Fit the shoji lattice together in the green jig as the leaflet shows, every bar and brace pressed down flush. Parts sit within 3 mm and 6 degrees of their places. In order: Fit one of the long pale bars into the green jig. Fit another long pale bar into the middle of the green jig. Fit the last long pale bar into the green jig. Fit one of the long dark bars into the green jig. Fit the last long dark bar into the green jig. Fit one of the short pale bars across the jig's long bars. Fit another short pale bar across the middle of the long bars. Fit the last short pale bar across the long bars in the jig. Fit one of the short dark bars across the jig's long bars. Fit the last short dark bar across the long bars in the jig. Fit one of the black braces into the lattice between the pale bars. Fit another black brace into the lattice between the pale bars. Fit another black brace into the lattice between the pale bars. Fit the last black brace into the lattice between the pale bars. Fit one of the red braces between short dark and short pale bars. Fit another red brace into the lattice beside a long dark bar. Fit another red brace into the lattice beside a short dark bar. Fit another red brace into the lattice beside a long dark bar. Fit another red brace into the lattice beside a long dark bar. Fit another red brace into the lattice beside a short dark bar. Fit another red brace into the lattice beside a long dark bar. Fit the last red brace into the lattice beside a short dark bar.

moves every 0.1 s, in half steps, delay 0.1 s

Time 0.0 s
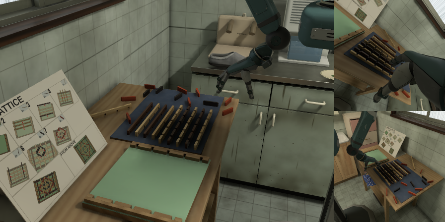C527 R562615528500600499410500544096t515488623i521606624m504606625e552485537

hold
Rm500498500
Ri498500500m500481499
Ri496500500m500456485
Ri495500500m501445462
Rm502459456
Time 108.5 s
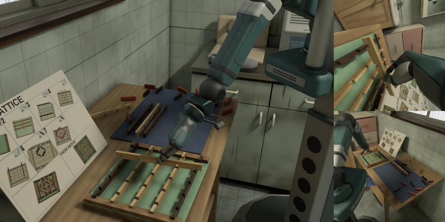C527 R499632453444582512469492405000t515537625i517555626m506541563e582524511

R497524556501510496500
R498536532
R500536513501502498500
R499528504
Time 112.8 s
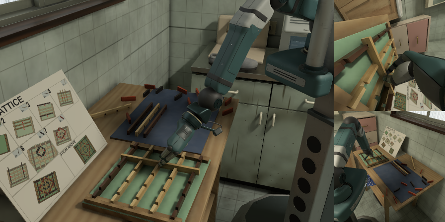C527 R499645465447583516462493408000t515538625i517556626m506541564e577529513

Rt500501500i500499500
Rt500499500i500502500
Rt500496500i500504500
Rt500493500i499506499m500500501
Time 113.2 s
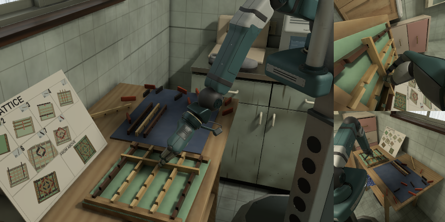C527 R499645465447583516462493408000t515538625i517558626m506540564e577529513

Rt500492500i498506499m500501504
Rt500492500i498504499m501503507
Rt500492501i499501500m501501506
Ri500499500m500501503
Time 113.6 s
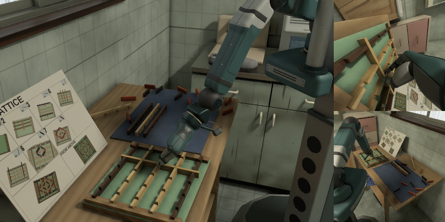C527 R499645465447583516462493408005t515533624i515564625m506542568e577529513

Rt500494501i500498500m500500502
R499500502m500500502
R499494502
R502486501m500501502
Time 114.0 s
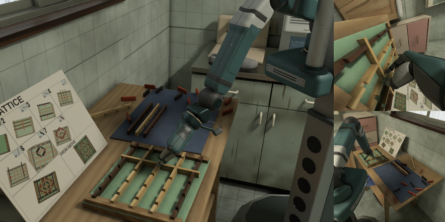C527 R499645466447583516462494408009t515528624i515562625m507542572e577529513

R503476500t500501500
R501472498t500504500
R500482500m500501501
Rt500503500m500501501
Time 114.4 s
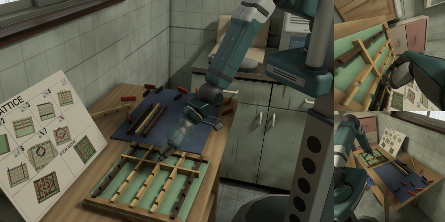C527 R499640466447583516462493408007t515530624i515562625m507543573e578525514

hold
hold
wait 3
R498490509498504499500t500503499i500498499
R495480522494510495500t500507498i501494498m500500498
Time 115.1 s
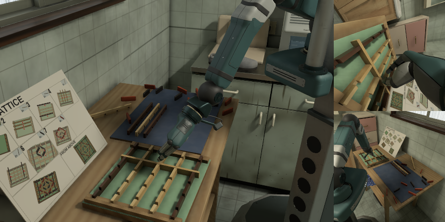C527 R499640466447584516461493408006t515532624i515562625m507544574e579524514

R491484541489518491500t500502500i500499500m499500500
R485494557484526488500t500504499i500497499m500500499
R484498566483530486500t501506498i501494498m500500497
R484498566483530486500t500497501i500503501m500500501
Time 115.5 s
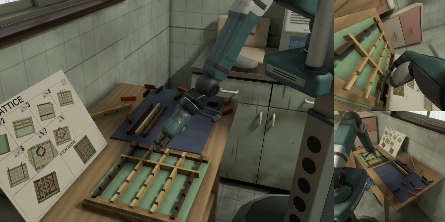C527 R497638477457589515445488417000t516538623i516557623m506544572e577521520

R485498567483530486500t500499501i500502501
R484498569484530488500t500502500i500499500m500500499
R484500569483530489500t500497501i500501501m500500501
R484500569481532488500i499502501
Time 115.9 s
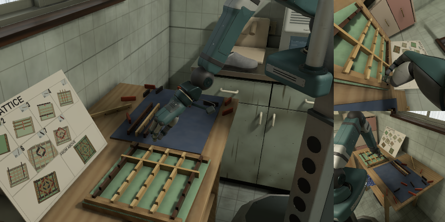C527 R494638489468594512429484432000t516538623i516557624m506544572e576519525

R485498567483532489500
R485498567482530491500
R485498567482532491500
R484500569482532491500
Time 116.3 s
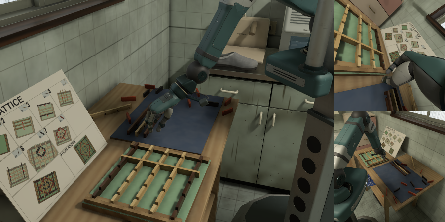C527 R492638503477597505414482453003t515533625i516560625m506543574e574518532

R484500569482532491500
R487500569483532492500
R487500569483530492500
R487500569482532494500
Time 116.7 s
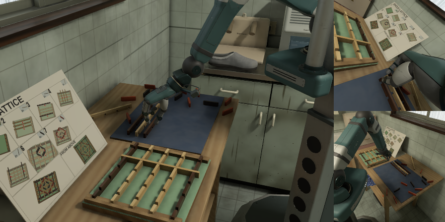C527 R489638519485599495403484480004t515533625i516560625m506543574e572517541

R485500567482532494500
R487500569482532494500
R487500569482532494500
R488500567482532496500
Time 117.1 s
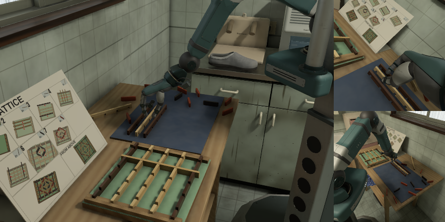C527 R486638531487598486401487503004t515533625i516560625m506543574e571517546

R489500565482530496500
R490500561484528495500
R493500548488522496500
R495500532493514499500
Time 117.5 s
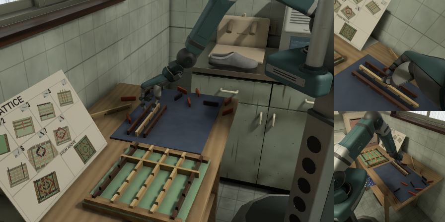C527 R484638543486596476404492526004t515533625i516560625m506543574e570517553

R498498516
R498498506500502500500
hold
hold
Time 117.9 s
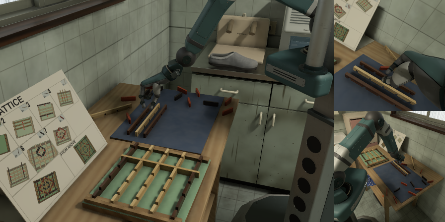C527 R483637546485596475405493531004t515533625i516560625m506543574e570518555

R502500501
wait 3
R500514500
R500530500
R502542501
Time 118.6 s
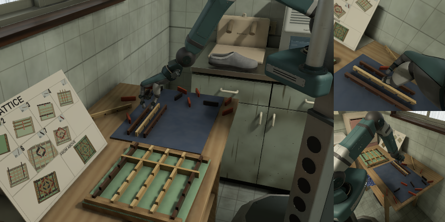C527 R484639546485596475405493531004t515533625i516560625m506543574e569518555

R503546500
R502538501
R500530500
R502522501
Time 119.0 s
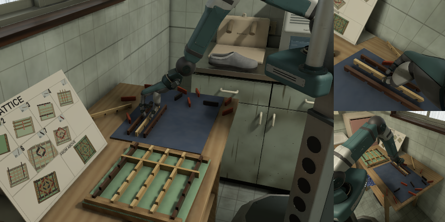C527 R484648546485596475405493531004t515533625i516560625m506543574e565526555

R500514500
hold
hold
hold
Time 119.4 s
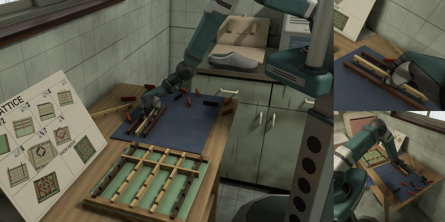C527 R484651546485596475405493531004t515533625i516560625m506543574e565528555

hold
Rt500506500i501495500
hold
Rt500506500i501495500
Rt500502499i500498499
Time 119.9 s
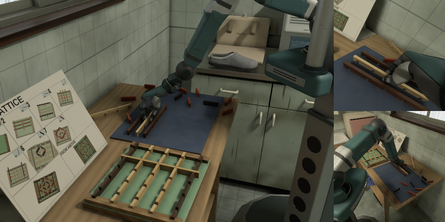C527 R484651546485596475405493531000t515537625i516557626m506543574e565528555

Rt500505498i500494498m500500499
Rt500509496i501491496m500500497
R502496501t501511496i502490496
R502486501t501510497m500500497
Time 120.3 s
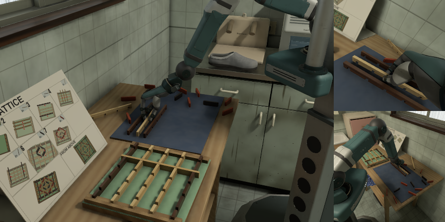C527 R484651546485596475405493531000t515538624i516556625m506544572e565528555

R500468500m500500497
R501450498i501491497m500500497
R504436488504494501500m500500497
R506430469510484503500
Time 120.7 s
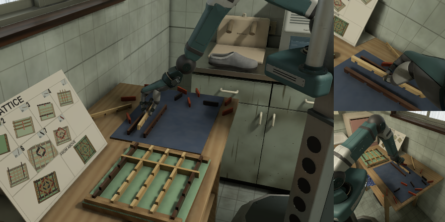C527 R484641545485596476405492529000t515538624i516556625m506544568e568520554

R512438453515476504500m500500497
R513458444518472504500
R514476440519470505500
R514486437518468506500m500500497
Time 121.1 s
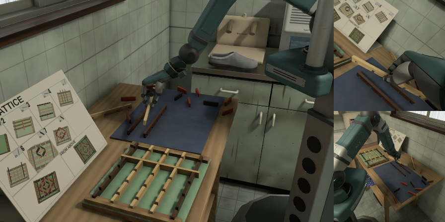C527 R486631535486598485401487508000t515538624i516556625m506544566e573512549

R514488437518468506500
R515488438518470506500
R515488438517470508500m500501499
R515488438518470509500
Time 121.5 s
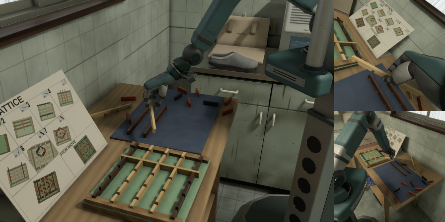C527 R489629522482598495403482483000t515538624i516556625m507544563e576510543

R515488438518470509500
R515488438518470509500
R517488437518470509500
R518488438518470509500
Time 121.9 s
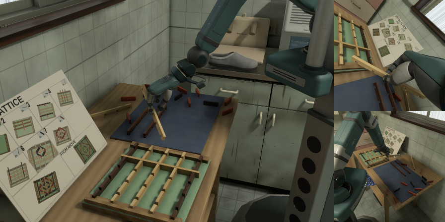C527 R492626510476597504411480459000t515538624i516556625m507545563e578509537

R518488438518470509500
R517490440517470511500
R517490440519470512500
R518490438519470512500
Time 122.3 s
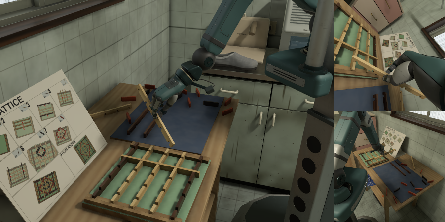C527 R495624499468594511423480440000t515538624i516556625m507545563e580508533

R518488438517470514500
R518488438517472514500
R517488440517472514500
R518488438517472514500
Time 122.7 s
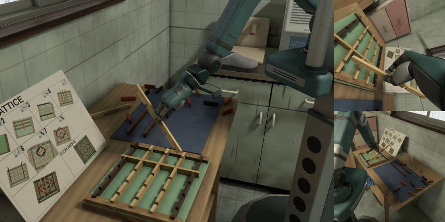C527 R498621484454588515442484420000t515538624i516556625m507545563e584508526

R519490441517472514500
R519490444516474515500
R516492451513478513500
R513494464509484507500
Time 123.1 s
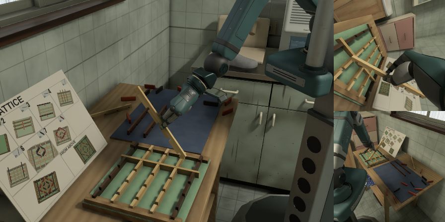C527 R501619473443580515461489409000t515538624i516556625m507545563e586508521

R508496481505492504500
hold
hold
R501500498
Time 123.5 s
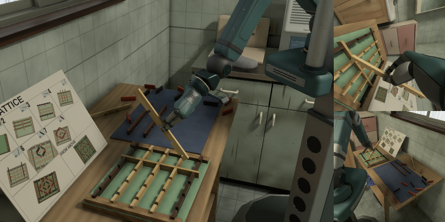C527 R502618470441579515464490407000t515538624i516556625m507545563e587508520

hold
Rt502509497m499498499
hold
hold
Rm500498500
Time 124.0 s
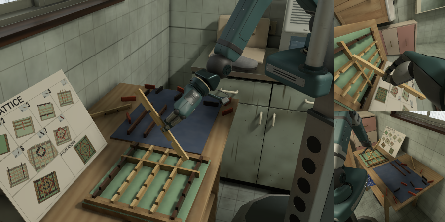C527 R502618470441579515464490407000t516538624i516556625m506542562e587508520

hold
Rm500499501
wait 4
B497500505
B489500516
B481500527
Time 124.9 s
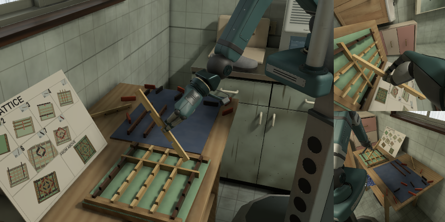C527 R504618466441579513466490407000t516538624i516556625m506542563e588508517

R502500494 B481500528
B489500517
hold
hold
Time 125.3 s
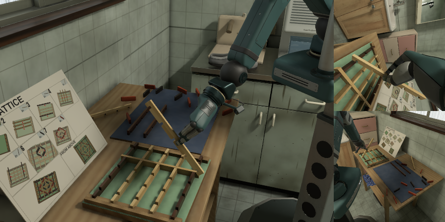C527 R511618453440579510471491405000t516538624i516556625m506542563e592508509

R502500501
hold
hold
hold
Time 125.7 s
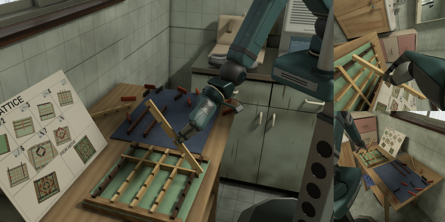C527 R511618454440579510471490405000t516538624i516556625m506542563e592508510

hold
hold
hold
R500512497502500497500
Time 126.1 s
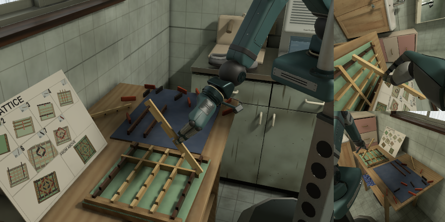C527 R511618454440579510471490405000t516538624i516556625m506542563e592508510

R498524493503500492500
R497532490505500491500
R498532493505500494500
R500530497504500495500
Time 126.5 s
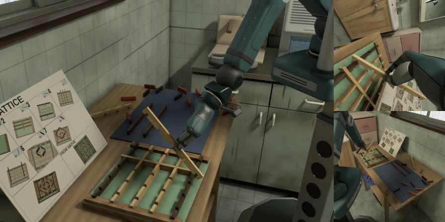C527 R510625452444582513470495405000t516538624i516556625m506542563e589512508

R498524499
R492520501502500501500
R482520504501500506500
R479522507
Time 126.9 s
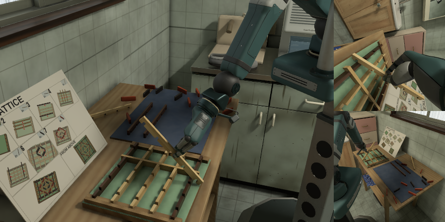C527 R509629453444582514470496405000t516538624i516556625m506542563e588515507

R479524507502500504500
R482524506502500504500
R485524506
R486526504499500504500
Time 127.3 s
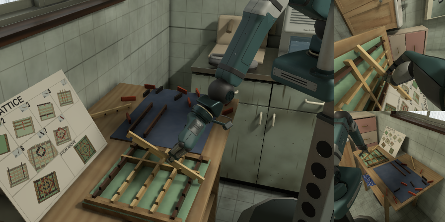C527 R504634454442580515470496405000t516538624i516556625m506542563e585520506

R488528506
R489526504500500503500
R492526504
R496520502
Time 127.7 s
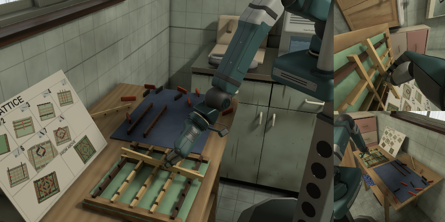C527 R502641455441579515470496405000t516538624i516556625m506542563e581527505

R497512500
R500504500
R500500500
R498496499
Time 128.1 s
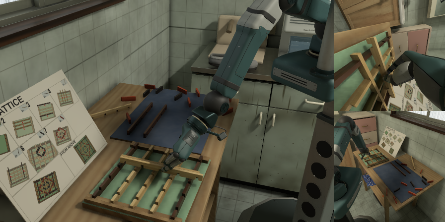C527 R501643455441579515470496405000t516539624i516555625m506542563e581528505

R492492497
R485492493500502497500
R480496490501504493500
R479500488500506490500
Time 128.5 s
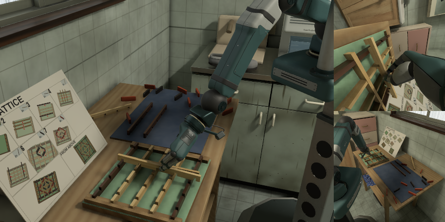C527 R498641453443580516469497405000t516539624i516555625m506542563e580529505

R480500487499506492500
R488498493499504494500
R497498498
hold
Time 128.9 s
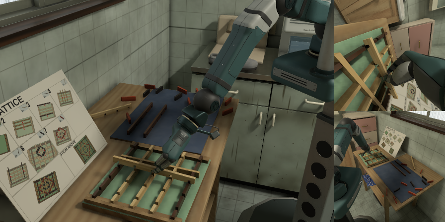C527 R496641452447583517466498406000t516538624i516556625m506542563e580531505

hold
hold
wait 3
R500498500500498503500
hold
